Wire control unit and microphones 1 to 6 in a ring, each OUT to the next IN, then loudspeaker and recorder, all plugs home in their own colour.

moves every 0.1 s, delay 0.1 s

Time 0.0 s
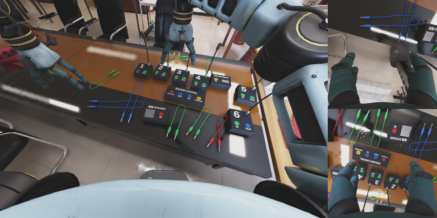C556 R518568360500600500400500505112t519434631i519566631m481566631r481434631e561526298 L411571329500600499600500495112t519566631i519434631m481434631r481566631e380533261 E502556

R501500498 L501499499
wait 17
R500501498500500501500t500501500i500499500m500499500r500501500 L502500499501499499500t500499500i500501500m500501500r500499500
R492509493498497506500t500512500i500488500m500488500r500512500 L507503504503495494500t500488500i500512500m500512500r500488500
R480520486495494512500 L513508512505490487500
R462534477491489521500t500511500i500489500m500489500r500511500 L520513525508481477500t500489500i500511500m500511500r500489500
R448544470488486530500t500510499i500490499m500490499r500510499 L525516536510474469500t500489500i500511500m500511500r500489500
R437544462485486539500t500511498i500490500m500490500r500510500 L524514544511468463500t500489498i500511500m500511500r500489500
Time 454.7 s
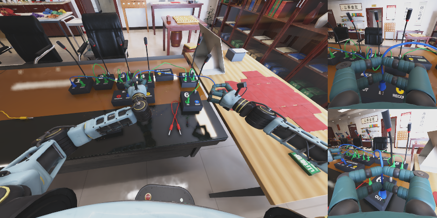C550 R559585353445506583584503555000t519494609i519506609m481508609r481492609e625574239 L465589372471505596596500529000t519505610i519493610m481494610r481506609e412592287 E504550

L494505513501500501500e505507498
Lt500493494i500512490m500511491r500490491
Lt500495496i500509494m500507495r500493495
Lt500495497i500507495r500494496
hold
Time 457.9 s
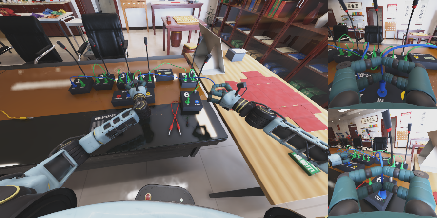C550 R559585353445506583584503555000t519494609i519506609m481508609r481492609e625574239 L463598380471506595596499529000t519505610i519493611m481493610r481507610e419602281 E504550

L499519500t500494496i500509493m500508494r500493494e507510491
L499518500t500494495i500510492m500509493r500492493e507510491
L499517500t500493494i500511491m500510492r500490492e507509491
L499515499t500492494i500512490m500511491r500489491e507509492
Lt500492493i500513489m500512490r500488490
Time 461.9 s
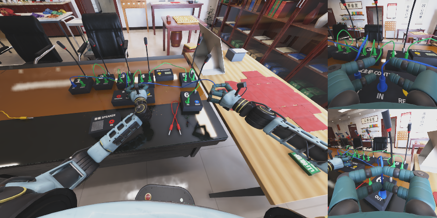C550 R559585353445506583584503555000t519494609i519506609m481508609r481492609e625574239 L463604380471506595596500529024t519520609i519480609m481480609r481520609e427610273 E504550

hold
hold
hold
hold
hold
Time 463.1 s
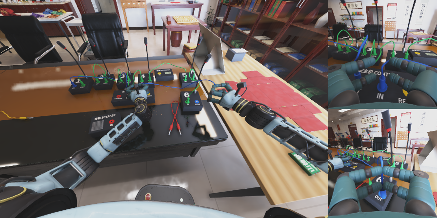C550 R559585353445506583584503555000t519494609i519506609m481508609r481492609e625574239 L463604380471506595596499529024t519520609i519480609m481480609r481520609e427610273 E504550

R484514521 L511488462498503499500
R482515521t500504497i500494496m500493495 L514484453495505498500
R485512517t500505496i500493495m500492494r500508494 L516480447490509498500
R489509512i500492494m500491493r500509493 L518479447486513497500e487504481
R493505506500500500500t500506495i500491493m500490492r500510492 L519481452482517497500e486500489
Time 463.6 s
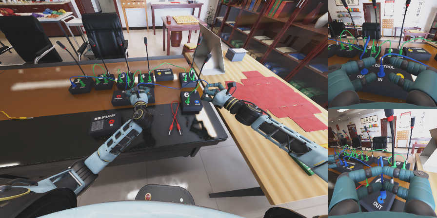C550 R554590360446506584584503554000t519494609i519506609m481508609r481492609e621580247 L467599367476512596597499524024t519520609i519480609m481480609r481520609e426614264 E504550

Rt500505496i500492494m500491493r500509493 L519486460478520497500e488497498
R498500500t500503498i500495497m500494496r500506496 L519491467476521498500e493495506
L519495473474522499500e497494513
L519497476474522501500
L519498477474522503500
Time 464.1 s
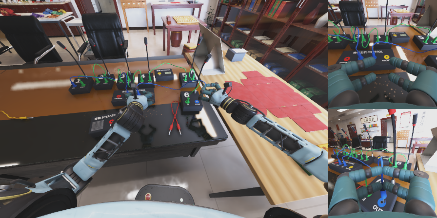C550 R553591362446506584584503554000t519494609i519506609m481508609r481492609e620581249 L475595351500539592600499500024t519520609i519480609m481480609r481520609e422614263 E504550

L518498479476521504500e503488529
L516498480478520504500e504487529
L513499483481517504500
L510499486484513504500
L507499490488509503500
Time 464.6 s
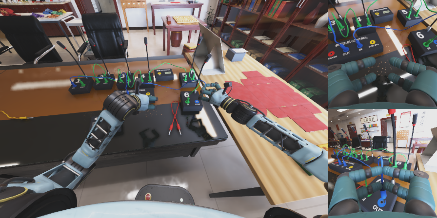C550 R553591362446506584584503554000t519494609i519506609m481508609r481492609e620581249 L482595343520566572596500473024t519520609i519480609m481480609r481520609e424610272 E504550

L505499493492506502500
hold
hold
hold
hold
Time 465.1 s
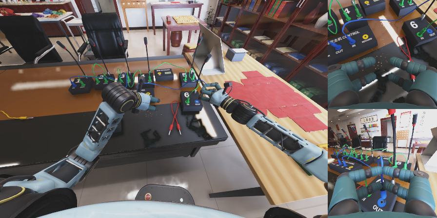C550 R553591362446506584584503554000t519494609i519506609m481508609r481492609e620581249 L485595340524574563593499464024t519520609i519480609m481480609r481520609e426608276 E504550

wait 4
R496501499498500500500
R492503500497500500500
R492505500
R493506501
R496507501
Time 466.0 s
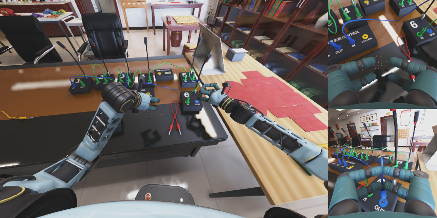C550 R551592362446507584584505554000t519494609i519506609m481508609r481492609e620581251 L485595340524574562593499464024t519520609i519480609m481480609r481520609e426608276 E504550

R497507502
R498506502
R498506501
R498506500
R499505499
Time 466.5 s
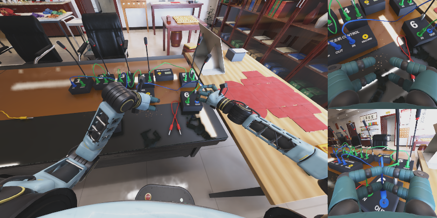C550 R550595363446508584584505554000t519494609i519506609m481508609r481492609e618583251 L485595340524574562593499464024t519520609i519480609m481480609r481520609e426608276 E504550

hold
R500502499
hold
hold
hold
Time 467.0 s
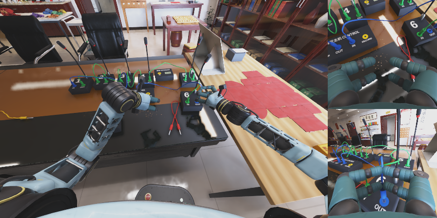C550 R550596363446508584584505554000t519494609i519506609m481508609r481492609e618584251 L485595340524574562593499464024t519520609i519480609m481480609r481520609e426608276 E504550

hold
R499504499
R499510499
R499514500
R499516500
R500518500t500504497i500494496m500493495r500507495
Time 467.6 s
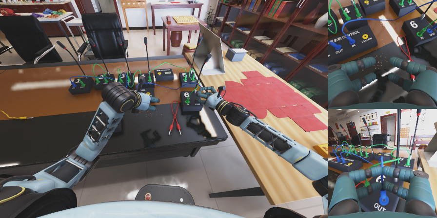C550 R550598364446507584584505554000t519494609i519506609m481508609r481492609e617585251 L485595340524574563593499464024t519520609i519480609m481480609r481520609e426608276 E504550

R500518500t500505497i500493495m500491494r500509494
R500517500t500506496i500492494m500490493r500510493
R500517500t500506495i500491493m500489492r500511492
R500513501499500500500t500505497i500493495m500493495r500507495
Rt500504497i500495496m500494496r500505496
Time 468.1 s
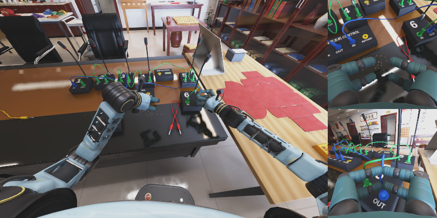C550 R550604364446508584584505554000t519494609i519506609m481507609r481493609e615589251 L485595340524574563593499464024t519520609i519480609m481480609r481520609e426609277 E504550

Ri500494496r500506496
Ri500493495m500493495
Rt500503498i500496497m500496497r500504497
hold
R499506500
R499507500
R499509500r500504498
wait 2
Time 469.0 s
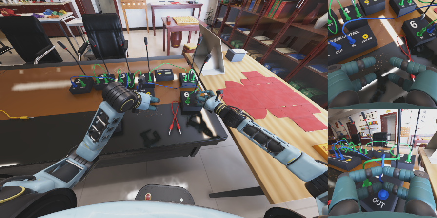C550 R550604364446508583584504554000t519494609i519507609m481507609r481493608e615589252 L485595340524574563593499464024t519520609i519480609m481480609r481520609e426608277 E504550

R499505500
R499501500
R499500500t500499499i500500499m500500499r500500499
Rt500491500i500508500m500507500r500492500
Rt500487500i500513500m500512500r500488500
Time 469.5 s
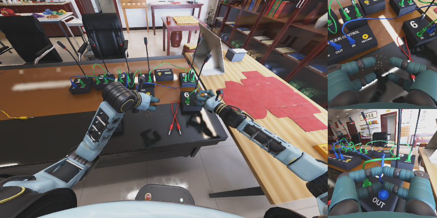C550 R550604364446509583584505554000t519493609i519507609m481508609r481493608e615588251 L485595340524574562593499464024t519520609i519480609m481480609r481520609e426608276 E504550

R499500499t500487500i500513500m500512501r500487501
Rt500493500i500508500m500510501r500492501
Rm500504500
hold
R500499499
hold
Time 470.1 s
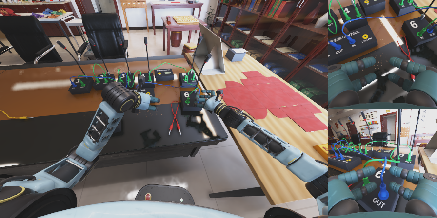C550 R550604364446508584584505554024t519480609i519520609m481520609r481480609e615589250 L485595340524574562593499464024t519520609i519480609m481480609r481520609e426608276 E504550

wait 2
R506497489 L509504496499501501500
R511495478499500498500 L519509492497501502500
R514495465494501495500 L532514487495501502500
R511496457489502492500e527459476 L542518484493501503500
R503500455482503488500e526447486 L549523482492501503500
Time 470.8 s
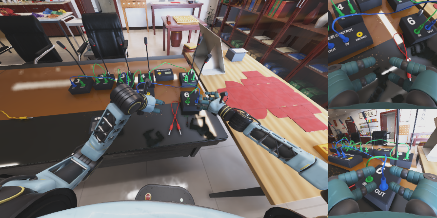C550 R553603357447512584584504553024t519480609i519520609m481520609r481480609e619585246 L491598337523577560593500464024t519520609i519480609m481480609r481520609e429609277 E504550

R496505456477504485500 L552528481492501503500
R493509458473505483500 L550531481492500503500
R491512458471506482500 L545532483493501503500
R490513457470505482500 L534530486494501502500e519503496
R488513456469505483500 L522528490
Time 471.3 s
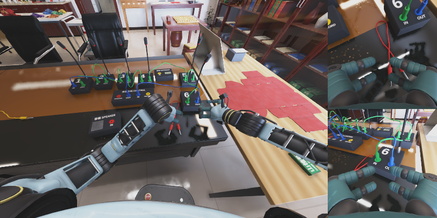C550 R552606341459547578589503545024t519480609i519520609m481520609r481480609e626568243 L510610330519584551593501463024t519520609i519480609m481480609r481520609e443610278 E504550

R488512456469505484500 L511523494
R487512457468505484500 L504517497
R488511457468505485500
R489511457468505485500
R490511457468505486500e481509539
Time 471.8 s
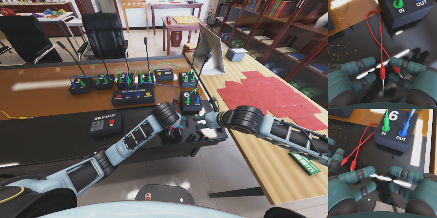C550 R548612324477582553593503537024t519480609i519520609m481520609r481480609e624568250 L515617329519585549593500463024t519520609i519480609m481480609r481520609e445611275 E504550

R490511457469506486500
R491510459470505487500
R492508462472505488500e479504534
R493507467476504490500
R494505474481504492500
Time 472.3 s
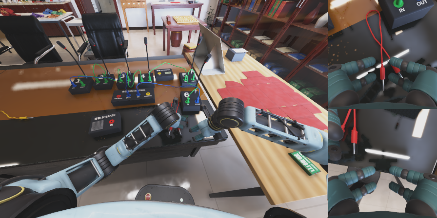C550 R545616307494598517596501530024t519480609i519520609m481520609r481480609e617571264 L515617328519585549593500463024t519520609i519480609m481480609r481520609e445611275 E504550

R496504481486503495500
R497502487490502497500
hold
hold
R499500498
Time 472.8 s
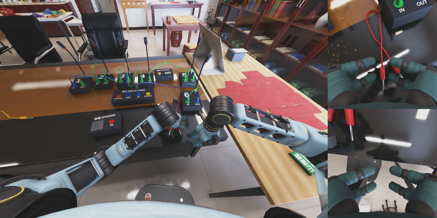C550 R544618301500600501596500526024t519480609i519520609m481520609r481480609e613572269 L515617328520585549593500463024t519520609i519480609m481480609r481520609e445611275 E504550

hold
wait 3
L500506499t500502500i500498500m500498500r500502500
L500513499500499500500
L500519499
L500521499
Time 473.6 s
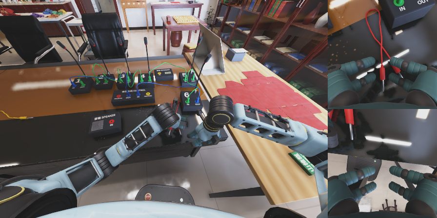C550 R544618301500600500596500526024t519480609i519520609m481520609r481480609e613572269 L515619328519585549593500463026t519521609i519479609m481479609r481521609e444612275 E504550

L499519499
L499515499
L499511499500500500500
L499508499
L499505499
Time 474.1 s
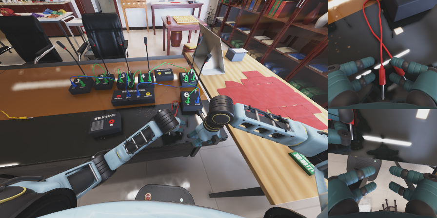C550 R544618301500600500596500526024t519480609i519520609m481520609r481480609e613572269 L515626328519585549593500463027t519522609i519478609m481478609r481522609e443613272 E504550

hold
Lm500500501r500500501
Lt500495500i500505500m500504501r500496501
hold
Lt500495500i500505500m500504501r500496501
Lt500495500i500505500m500504501r500496501
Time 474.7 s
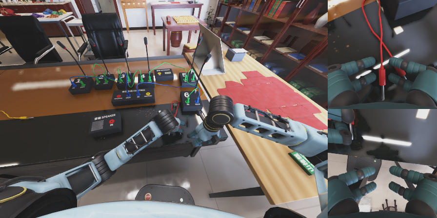C550 R544618301500600500596500526024t519480609i519520609m481520609r481480609e613572270 L515627329519585548593500463021t519519609i519481609m481481608r481519608e443613272 E504550

Lt500495500i500505500m500504501r500496501
Lt500495500i500505500m500504501r500496501
Lt500495500i500505500m500504501r500496501
Lt500495500i500505500m500504502r500497502
Lt500495500i500505500m500498501r500502501
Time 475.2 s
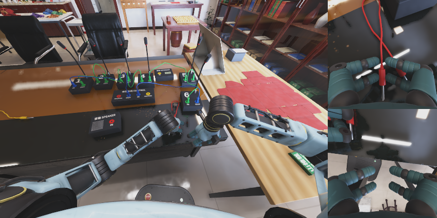C550 R544618301500600500596500526024t519480609i519520609m481520609r481480609e613572270 L515627329519585548593500463007t519511609i519488609m481486608r481513608e443613272 E504550

Lt500495500i500505500r500502501
Lt500496500i500505500
Lt500500499i500501499m500502500r500499500
Lt500500498i500501498r500498500
hold
Lt500498498i500503497m500504499r500496499
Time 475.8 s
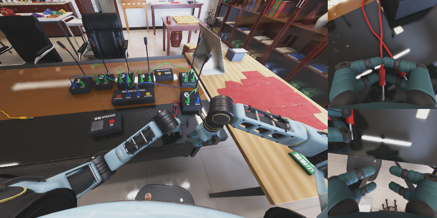C550 R544618301500600500596500526024t519480609i519520609m481520609r481480609e613572270 L515627329519585548593500463000t519507609i519493609m481487607r481513607e443613272 E504550

Lm500504499
Lt500499500i500501499m500502500r500498500
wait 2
L497494501500502500500
L493488502500505500500e492496507
L485486506500511500500
L477489508500517500500
L472494510500520499500
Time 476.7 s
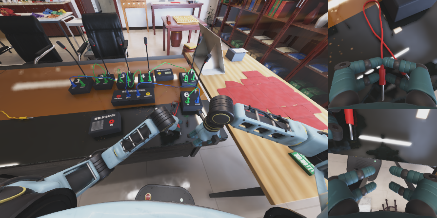C550 R544618301500600500596500526024t519480609i519520609m481520609r481480609e613572269 L512624329522586547590500457000t519506608i519493608m481487608r481513608e440613273 E504550

L471498510501521499500
L475504508501518499500
L480509506501514500500
L488511503
L493511502500504500500t500500499
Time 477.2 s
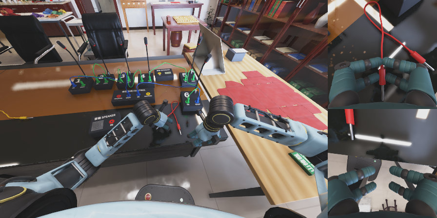C550 R544618301500600500596500526024t519480609i519520609m481520609r481480609e613572269 L503625333533585541577500436000t519506608i519493608m481487609r481513608e428611273 E504550

Lt500504501i500496501m500499500r500501500
Lt500512501i500489501m500493500r500507500
Lt500516501i500484501m500489501r500511501
Lt500514500m500489501r500511501
Li500491500m500490502r500510502
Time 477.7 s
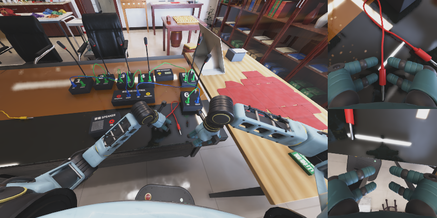C550 R544618301500600500596500526024t519480609i519520609m481520609r481480609e613572270 L502627334534585540576500434020t519519609i519482609m481482608r481518607e426611272 E504550

L500502499m500492502r500509502
Lm500493502
L500501499m500494502r500506502
L500492500499500501500r500506503
L501483500498500502500
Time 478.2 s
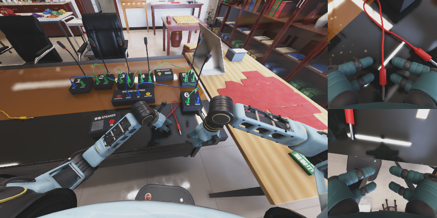C550 R544618301500600500596500526024t519480609i519520609m481520609r481480609e613572270 L502627334534585539576500434032t519524609i519476609m481476608r481524608e426611272 E504550

L502479503493499506500m500497502r500504502
L504481505488498510500m500501500r500499500
L505487508482497514500r500498499
L507491508479497517500t500496500i500504500m500504499r500496499e538474540
L507494507479498517500m500504499e535469539
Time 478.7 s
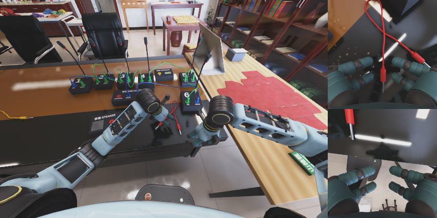C550 R544618301500600500596500526024t519480609i519520609m481520609r481480609e613572269 L503621335523593527577500436032t519524609i519476609m481475610r481525610e433607280 E504550

L506495506481498516500m500504499r500496499e528466536
L504496505484498513500t500498499i500503498m500503498r500497498e520468530
L502496504487498510500t500499500i500501500m500501500r500499500e514471525
L501497503490499507500m500501500r500499500e509477518
L501498502494499505500
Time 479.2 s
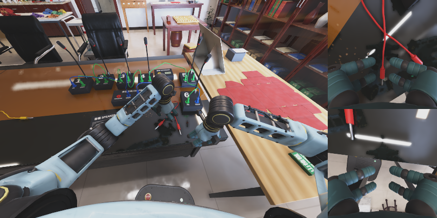C550 R544618301500600500596500526024t519480609i519520609m481520609r481480609e613572269 L505620337503600505579500438023t519520609i519480608m481479608r481521609e444595293 E504550

Lr500499500
hold
L499499499499500500500
hold
hold
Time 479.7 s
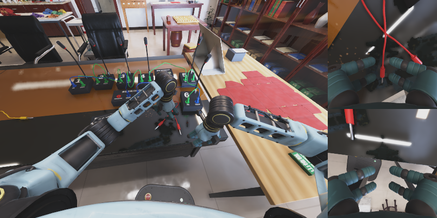C550 R544618301500600500596500526024t519480609i519520609m481520609r481480609e613572269 L505620338500600500579500438023t519520609i519480609m481480609r481520609e446591296 E504550

hold
hold
L501507499500502500500t500499500i500501500m500501500r500499500e495496503
L501514499500503500500t500496498i500505497m500505498r500495497e491495504
L501521499500503500500t500499499i500502499m500501499r500498499e489494504
L500523499t500496498i500506497m500506497r500494497e489495503
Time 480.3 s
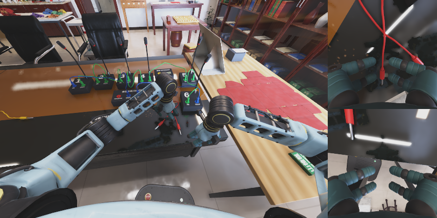C550 R544618301500600500596500526024t519480609i519520609m481520609r481480609e613572269 L505622337500600500577500437019t519518608i519482608m481482608r481518608e445591297 E504550

L500521499t500499500i500501500m500501500r500499500e492498501
L499517499501501500500t500496499i500505498m500505498r500495498
L499512499t500500501i500500501m500500501r500500501
L499508499t500497499i500505499m500505499r500495499
L499505499t500501502i500498503m500498503r500502503
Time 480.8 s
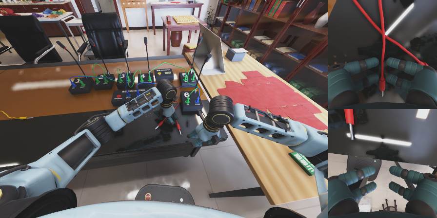C550 R544618300500600500596500526024t519480609i519520609m481520609r481480609e613572269 L506630337500600500576501436013t519515608i519486607m481485607r481515607e442590297 E504550

Li500498502
hold
Lt500496501i500504501m500504501r500496501
Li500504501m500504501r500496501
Li500504501m500504501
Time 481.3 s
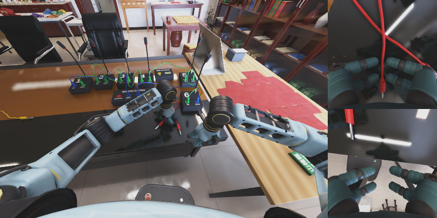C550 R544618301500600500596500526024t519480609i519520609m481520609r481480609e613572269 L506630338500600501576501435010t519513608i519486609m481486608r481513608e442590297 E504550

Lt500496501i500504501m500504501r500496501
Lt500496501i500504501m500504501r500496501
Lt500496501i500505501m500504501r500496501
Lt500495500i500505500m500500501r500500501
Lt500498498i500503498m500503498r500498498
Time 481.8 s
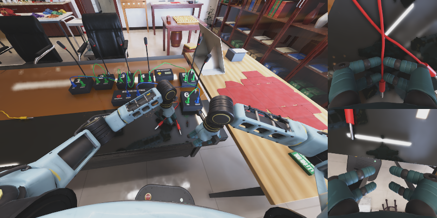C550 R544618301500600500596500526024t519480609i519520609m481520609r481480609e613572270 L506630338500600501576501435001t519508610i519491610m481491610r481509610e442590298 E504550

Lt500495496i500508494m500508495r500492495
L499503499499500500500t500492493i500512490m500512491r500488491
Li500513491m500512491r500488491
Li500513491
hold
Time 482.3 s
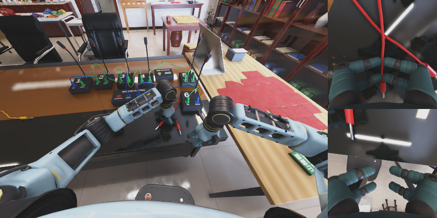C550 R544618301500600500596500526024t519480609i519520609m481520609r481480609e613572269 L506630338500600500576500435000t519508609i519491609m481492609r481508609e442590297 E504550

hold
R492496508500501500500 L498489499e498494504
R485492519500502500500 L495477499500502500500e492484509
R475486532500503500500 L482468498500508500500t500493495i500511492m500510493r500490493e477476512
R468482541500503499500 L468467497500514500500t500495497i500508496m500507496r500493496e462471511
R461479549500504499500 L456475495500519500500t500494496i500509494m500508494r500492494e451470507
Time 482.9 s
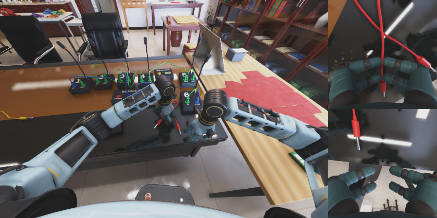C550 R540616307500600500597500524024t519480609i519520609m481520609r481480609e609573274 L503624337500600500573500432000t519508609i519491609m481492609r481508609e439587299 E504550

R457479553501505500500 L451483494499521500500i500510493m500509493r500491493e448471502
R457482553501505500500 L454491494499520500500t500492495i500511492m500510492r500490492e452478496
R461487550501504500500 L461496495499517500500t500492494i500512491m500511491r500489491
R469498540501503500500 L472498496499512500500m500512491r500488491
R477507530 L481499497499508501500
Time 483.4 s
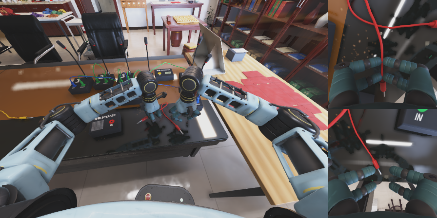C550 R525609328501600499598500519024t519480609i519520609m481520609r481480609e591570289 L486618336500600501554500416000t519508609i519491609m481492609r481508609e421577300 E504550

R487512518502502500500 Lt500494496i500509494m500508494r500491494
R494512509 L495500498t500496497i500507496m500505496r500494496
R498509503
hold
hold
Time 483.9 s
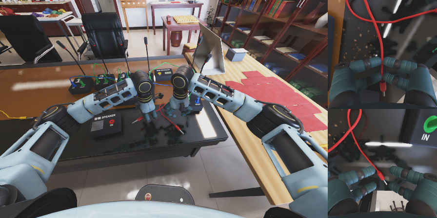C550 R520613334501600500599499517024t519480609i519520609m481520609r481480609e583570293 L483618335500600500549500413001t519508609i519491609m481492609r481508609e417576298 E504550

hold
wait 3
R498502498500495501500 L497499497500496500500
R496505497500489501500 L493499495500491499500
R493509495500483501500 L488498492500485499500
R491511494500478500500 L484498490500481499500
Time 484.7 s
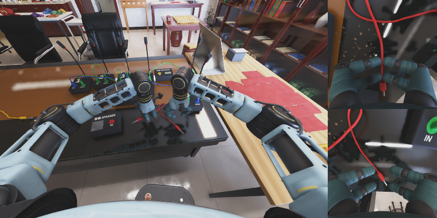C550 R519614334500600500598500521024t519480609i519520609m481520609r481480609e583570292 L482618335500600500552500415001t519508609i519491609m481492609r481508609e416577298 E504550

R490512494500475500500 L482498489500478500500
R490512494500475500500 L481499488500478500500
R491511494500478501500 L484499489500480500500
R493509495500482501500 L486499491500484500500
R495506495500487501500e498499501 L490499493500488500500
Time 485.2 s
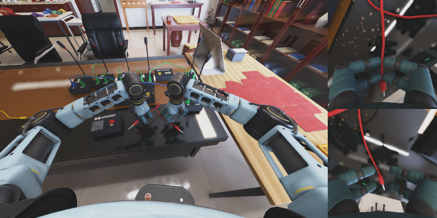C550 R516618332500600500587500550024t519480609i519520609m481520609r481480609e581572293 L475618331501600500574499432001t519508609i519491609m481492609r481508609e409578294 E504550

R497504497500491500500 L494499495500492500500
hold
hold
R500500499
hold
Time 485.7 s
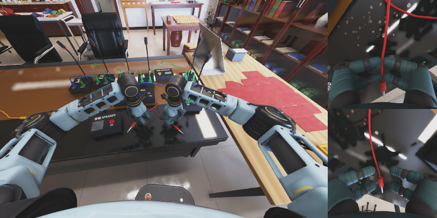C550 R514620331500600500580500560024t519480609i519520609m481520609r481480609e580572293 L472618330501600500581499441001t519508609i519491609m481492609r481508609e407578292 E504550

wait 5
R502499499
hold
hold
hold
hold
R498503497500496500500t500501499i500499499m500499499r500502499
R496508495500492500500t500504498i500495497m500495497r500506497
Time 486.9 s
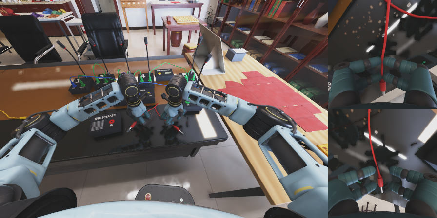C550 R514620331500600500580500560024t519480609i519520609m481520609r481480609e581572293 L472618329501600500581499441001t519508609i519491609m481492609r481508609e407578292 E504550

R495516495500491500500t500501500i500498500m500498500r500502499
R495522495501492500500t500503498i500494497m500494497r500506497
R497522497t500500501i500500501m500500501r500501501
R499519498t500503499i500495498m500495498r500505498
R500514499500499500500t500500501i500500501m500500501r500500501
